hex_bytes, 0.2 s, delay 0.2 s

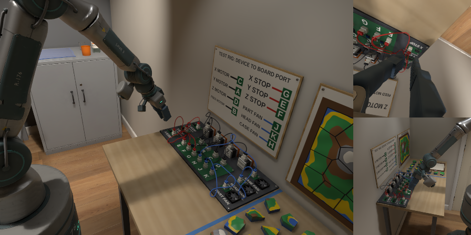R -34 493 894, 37 87 34, -64 -3 77, 18. Base. Camera 628, 2 49 87, 100 -5 0

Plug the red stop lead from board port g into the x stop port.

7FB8067DE800800800CCE800800800
